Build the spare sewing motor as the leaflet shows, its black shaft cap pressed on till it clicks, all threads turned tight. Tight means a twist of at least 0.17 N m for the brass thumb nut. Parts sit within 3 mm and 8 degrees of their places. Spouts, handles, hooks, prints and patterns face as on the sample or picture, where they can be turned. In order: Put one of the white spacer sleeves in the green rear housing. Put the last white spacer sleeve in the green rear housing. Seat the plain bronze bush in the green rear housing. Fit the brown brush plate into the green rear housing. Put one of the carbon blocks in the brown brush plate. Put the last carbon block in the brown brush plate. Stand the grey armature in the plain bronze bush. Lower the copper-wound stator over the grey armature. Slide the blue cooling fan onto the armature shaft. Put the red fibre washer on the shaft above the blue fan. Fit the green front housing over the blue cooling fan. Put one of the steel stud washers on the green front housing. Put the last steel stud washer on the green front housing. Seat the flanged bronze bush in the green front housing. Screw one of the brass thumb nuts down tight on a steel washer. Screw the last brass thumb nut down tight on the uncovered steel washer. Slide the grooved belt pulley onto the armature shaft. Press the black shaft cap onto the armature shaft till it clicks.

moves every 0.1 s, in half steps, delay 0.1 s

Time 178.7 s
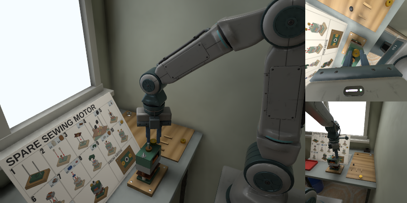C529 R501619391500600500599500487023e567511358

R500498500500612500500
R500498500500610500500
R500498500500610500500
R500498500500612500500
R500498500500612500500
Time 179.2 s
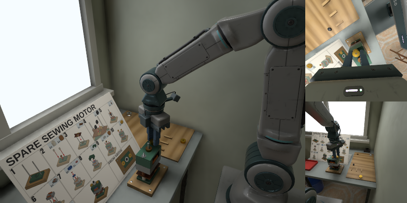C529 R501619391500600500544500410023e567511358

R500498500500604500500
R500498500500566500500
R500498500500528500500
hold
hold
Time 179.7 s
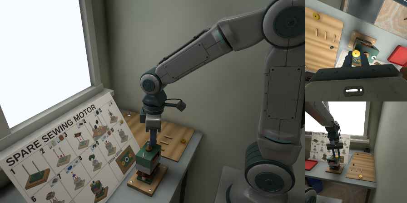C529 R501619391500600500496500400023e567511358

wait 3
R500496500
hold
hold
R500496500500500500510
R500496500500500500508
hold
hold
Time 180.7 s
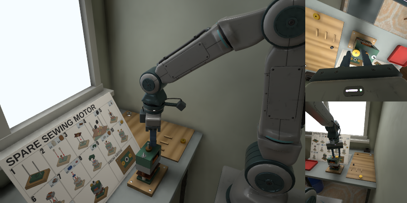C529 R501618391500600500496500400031e567511358

R500500500500476500500
R500500500500434500500
R500500500500402500500
R500500500500392500500
R500500500500390500500
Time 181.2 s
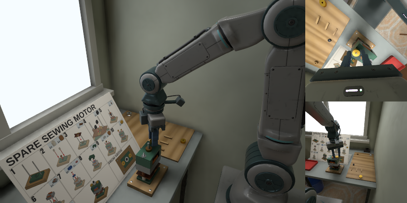C529 R501618391500600500543500410031e567511358

R500500500500388500500
R500500500500388500500
R500500500500390500500
R500500500500390500500
R500500500500388500500
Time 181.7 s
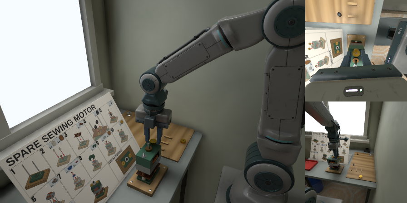C529 R501618391500600500599500486031e567511358

R500500500500388500500
R500500500500390500500
R501500502500390500500
R501500502500390500500
R502500499500388500500
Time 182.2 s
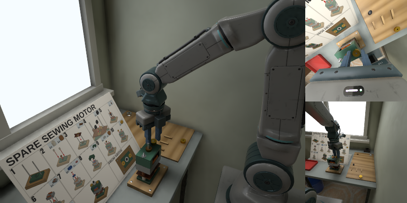C529 R501619392500600500567500575031e567511358

R501500497499388498500
R500500500499390498500
R498500501500390500500
R500500500500390500500
R502498499500388500500
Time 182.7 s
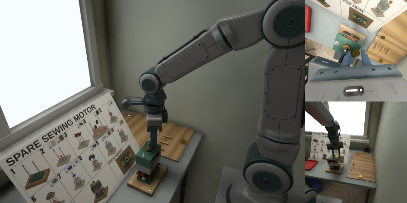C529 R501619391500600500475500597031e567511358

R500500500500412500500
R500500500500454500500
R500500500
hold
hold
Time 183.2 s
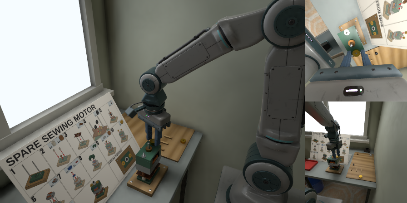C529 R501619391500600500432500573031e567511358

hold
hold
R501502502
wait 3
R500500500500500500469
hold
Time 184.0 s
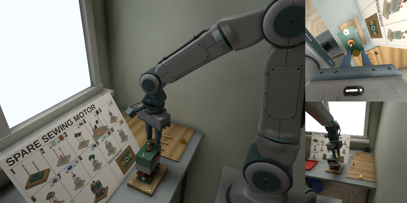C529 R501619392500600500432500573023e567511358

hold
hold
R500500500500522500500
R500500500500562500500
R500500500500592500500
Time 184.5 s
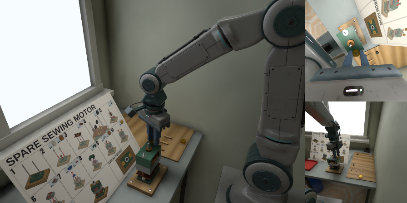C529 R501619392500600500447500585023e567511358

R500500500500604500500
R500500500501606502500
R500500500500606500500
R498500501500604500500
R498500501500604500500
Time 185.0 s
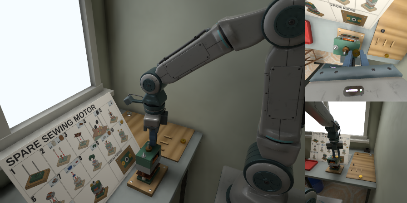C529 R501619391500600500535500593023e567511358

R498500501500606500500
R500500500500606500500
R501500502500606500500
R500500500502606499500
R500500500502606499500
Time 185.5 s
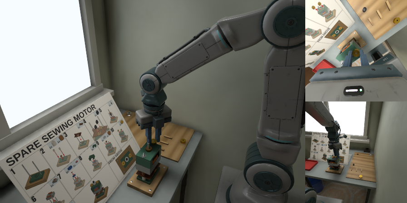C529 R501619391500600500596500527022e567511358

R500500500500604500500
R500500500500604500500
R500500500500606500500
R500498500500606500500
R500498500500606500500
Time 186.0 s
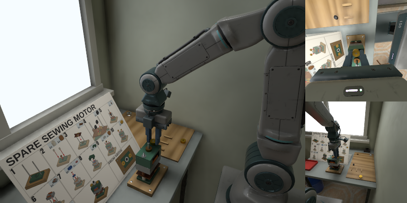C529 R501619391500600500580500440022e567511358

R500498500500586500500
R500498500500548500500
hold
hold
hold
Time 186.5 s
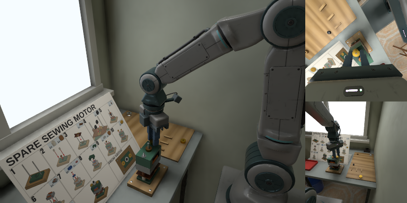C529 R501619391500600500551500414023e567511358

hold
hold
hold
hold
R501498502500502500510
R501498502500502500508
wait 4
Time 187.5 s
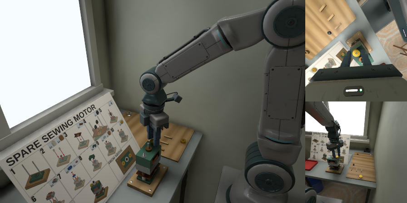C529 R501619392500600500551500414031e567511358

hold
hold
hold
R499502498
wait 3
R501480502
R503460501500498500500
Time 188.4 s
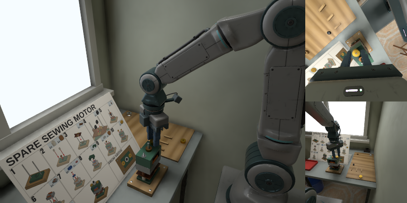C529 R501618391500600500551500414031e567511358

R507450506500488500500
R512458512500476500504
R519484524500458500500
R525510533500442500500
R531530537500430500500
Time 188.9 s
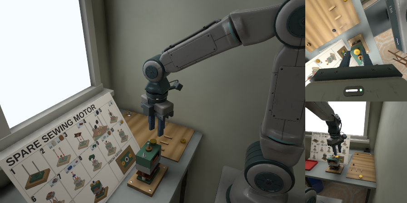C529 R504610395500600500568500427035e572510356

R535536540500424500500
R537538541500422500500
R535538541500420500500
R534538542500420500500
R535538541502420499500
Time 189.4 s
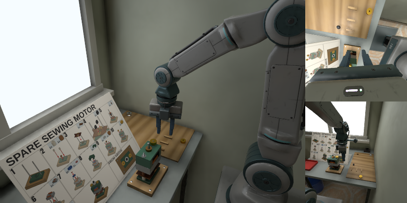C529 R514621406500600500600500493035e569511360

R536538543502422499500
R535538541500422500500
R535538541500420500500
R535538541500420500500
R535536541500420500500
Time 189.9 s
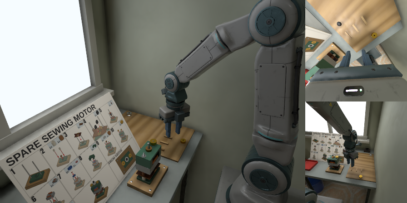C529 R523630417500600500581500559035e565512366

R535536541500422500500
R535538541500422500500
R535538541502422499500
R533534540502426499500e498512545
R530530535500432500500
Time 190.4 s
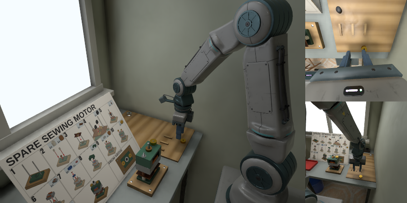C529 R532640427500600500526500597035e561515376

R525524528500446500500
R518518521500460500500
R509510511500478500500
hold
hold
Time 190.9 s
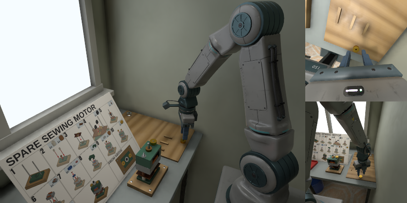C529 R536644432500600500495500600035e562517382

hold
hold
R499518498
R499534498
R498538501
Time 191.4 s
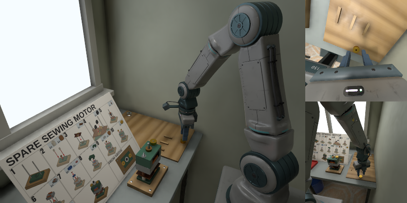C529 R536647431500600500496500600035e560518384

R498530501
R500516500
R500506500
hold
R502500499500500500465
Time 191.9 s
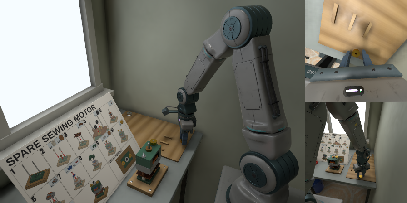C529 R536651432500600500496500600035e559520388

hold
R500500500
hold
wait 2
R500480500
R497460497500498500500
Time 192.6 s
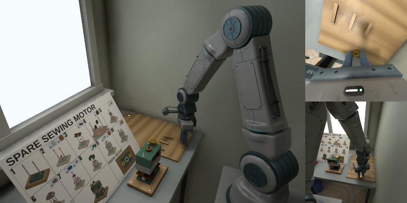C529 R536651432500600500496500600022e559520388

R484438489501484502500
R468426481500466500500
R449422472500448500500
R437424464500434500500
R430426460500428500500
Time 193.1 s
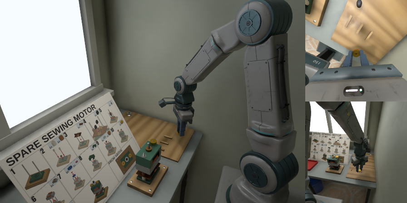C529 R528634427500600500469500595022e565514374

R430426459500426500500
R431430456500426500500
R432436453500424500500
R437448451500424500500
R443462449500424500500
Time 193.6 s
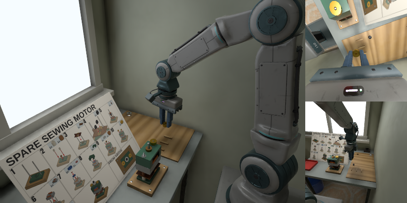C529 R510617416500600501416500555022e567512365

R447476444498424501500
R449484444498422501500
R453490442500422500500
R455494441500422500500
R455494441500422500500
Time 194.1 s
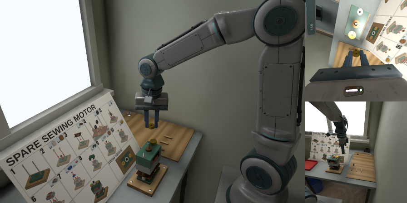C529 R497611402500600500401500489022e565512363

R455494441500422500500
R460494439500422500500
R468496436500424500500
R490496432500434500500
R513496435498446501500
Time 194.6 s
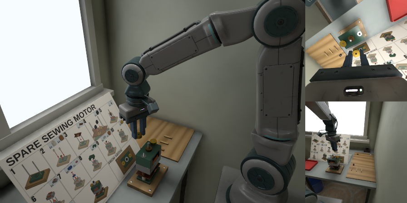C529 R487610386500600501430500428022e563512361

R531496450498468501500
R534498468500486500500
R522500486
R509500496
R501500502
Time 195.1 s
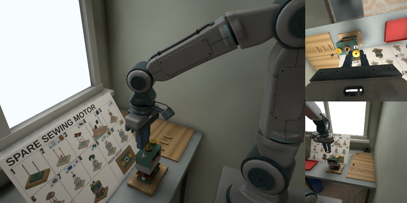C529 R493610376499600501446500416022e569511355

hold
hold
hold
R500514500
R500528500
R500532500
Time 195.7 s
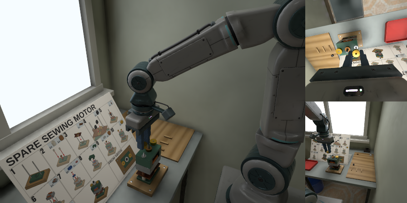C529 R493611376499600501446500416022e568511356

R500524500
R500518500
R500514500
R501508502
hold
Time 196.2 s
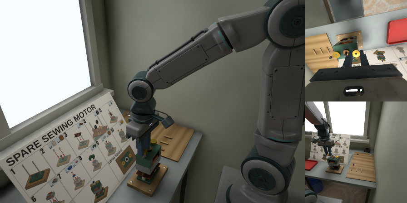C529 R493617376499600500446500416022e566511358

hold
hold
R500508500
R500514500500508500500
R500512500500546500500
R500504500500588500500
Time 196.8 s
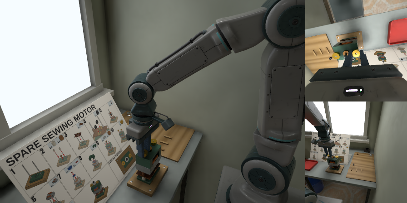C529 R493618376500600500442500418022e565511359

R500504500500610500500
R500504500498616501500
R500504500498618501500
R500504500501618502500
R500504500501618502500
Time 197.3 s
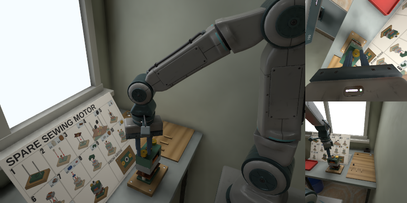C529 R493619376500600500400500502022e565511358

R500504500500618500500
R500504500500618500500
R500504500500618500500
R500504500500618500500
R500504500501618502500
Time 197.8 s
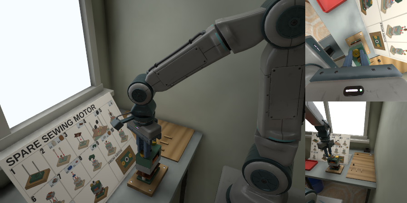C529 R493619376500600500450500587022e565511358

R500504500501618502500
R500504500501618502500
R500504500500618500500
R500504500500618500500
R500504500500618500500
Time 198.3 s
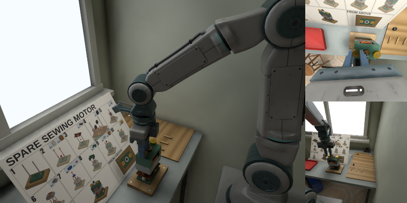C529 R493619376500600500549500587022e565511357

R500504500501618502500
R500504500501618502500
R500504500500618500500
R500504500498618501500
R500504500498618501500
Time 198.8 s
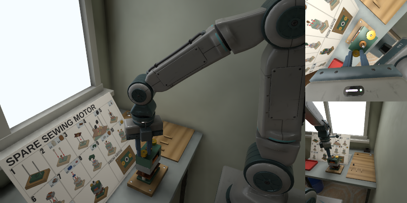C529 R493619376500600500600500503022e565511357

R500504500500618500500
R500502500500618500500
R500502500501618502500
R500502500501618502500
R500502500500618500500
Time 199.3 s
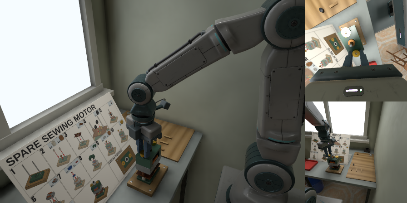C529 R493619376500600500554500416022e565511357

R500502500500610500500
R500502500500572500500
R500502500500530500500
hold
hold
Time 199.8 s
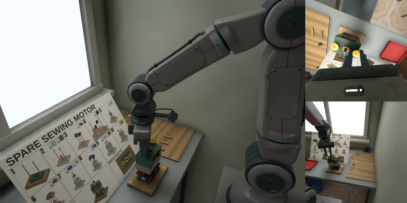C529 R493619376500600500494500400022e565511357

R500502500500500500510
R500500500500492500509
R500500500500456500500
R500498500500416500500
R500500500500394500500
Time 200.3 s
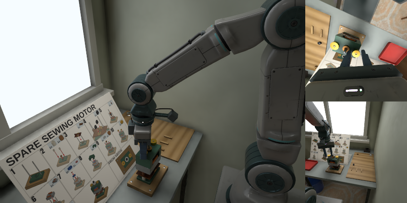C529 R493619376500600500513500401032e565511357

R500500500500390500500
R500500500500390500500
R500500500500388500500
R500500500500388500500
R500500500500390500500
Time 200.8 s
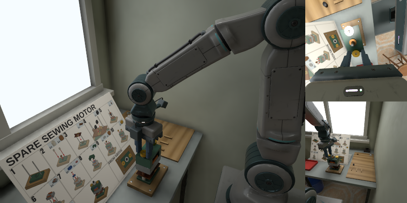C529 R493619376500600500590500456031e565511357

R500500500500390500500
R500500500500388500500
R501500502500388500500
R501500502500390500500
R500500500502390499500
